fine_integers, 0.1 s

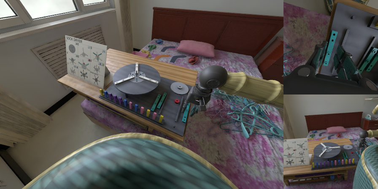R 478 -108 67, 0 0 -100, 12 99 0, 32. Camera 122 29 524, 60 25 -76, 38 -93 0
47796,-10790,6749,-1951,-31337,-73,3164

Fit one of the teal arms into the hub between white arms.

47831,-10845,6239,-1489,-31377,11,3163
